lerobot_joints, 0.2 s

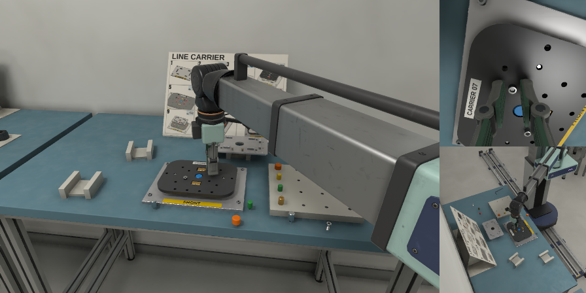R joints 55 90 158 158 0 -90 106, 490 -639 894, 0 0 -100, -32 95 0, 17. Torso joints 630. Base. Camera 385 -22 1279, 12 -88 -46, -99 -14 0
{"j1.pos": 55.4, "j2.pos": 90.1, "j3.pos": 157.9, "j4.pos": 157.9, "j5.pos": -0.2, "j6.pos": -90.0, "j7.pos": 106.2, "grip.pos": 18, "t1.pos": 630.0, "forward.pos": 0.0, "left.pos": 0.0, "turn_left.pos": 0.0}

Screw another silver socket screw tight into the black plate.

{"j1.pos": 55.4, "j2.pos": 90.1, "j3.pos": 157.7, "j4.pos": 157.7, "j5.pos": -0.1, "j6.pos": -89.9, "j7.pos": 72.2, "grip.pos": 18, "t1.pos": 630.0, "forward.pos": -0.2, "left.pos": 0.0, "turn_left.pos": 0.0}
